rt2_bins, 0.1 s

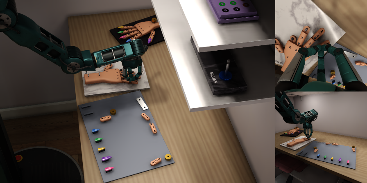R 542 129 53, 0 0 -100, 12 -99 0, 0, tips 0 -7 153, 7 4 153, -7 4 153. Base. Camera 336 -1238 1389, 12 69 -72, 99 -16 0

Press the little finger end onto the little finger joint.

0 128 128 126 128 128 132 255 128 128 128 128 128 128 128 128 128 128 128 128
